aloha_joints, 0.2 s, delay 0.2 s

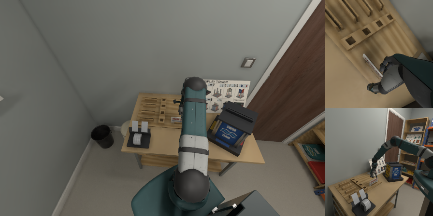R joints 38 64 75 41 -10, 499 -326 111, -53 27 -80, 71 -36 -60, 33, tips 20 19 125, 23 65 96, 5 67 102. Torso joints 789. Base. Head -30 48. Camera 9 133 940, 58 -33 -74, -50 -87 0
[0.655, 1.112, 1.314, 0.713, -0.182, 0.34, 0.020, 0.019, 0.125, 0.023, 0.065, 0.096, 0.005, 0.067, 0.102, 0.789, 0.000, 0.000, 0.000, -0.521, 0.833]

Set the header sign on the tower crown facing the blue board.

[0.655, 1.141, 1.269, 0.756, -0.183, 0.30, 0.015, 0.022, 0.125, 0.022, 0.065, 0.096, 0.005, 0.067, 0.102, 0.789, 0.000, 0.000, 0.000, -0.520, 0.833]
